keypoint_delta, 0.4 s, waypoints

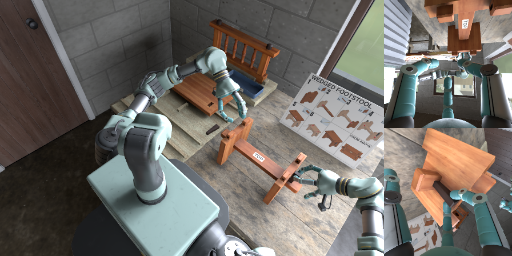R 439 827 426, -56 63 54, -42 -77 48, 71, tips 0 -102 136, 14 5 143, -12 5 142. L 195 672 604, 42 64 -64, 53 40 75, 44, tips 0 30 147, 26 -15 147, -26 -15 146. Base. Camera 1790, 2 78 63, 100 -2 0

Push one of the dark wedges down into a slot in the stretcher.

R498511501496489507508512493t500501501i483496492m515496492 L501500500498499496503502503t500500500i500500500m500500500 B500500500
